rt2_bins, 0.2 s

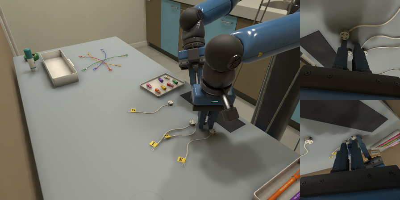R 464 19 66, 31 60 -73, -71 67 24, 11. L 505 103 17, -10 -14 -98, 84 -55 0, 16. Camera 867 404 408, -43 -70 -57, -85 53 -2

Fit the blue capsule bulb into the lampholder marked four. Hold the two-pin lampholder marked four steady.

0 131 145 122 113 96 151 235 128 128 128 128 128 128 222
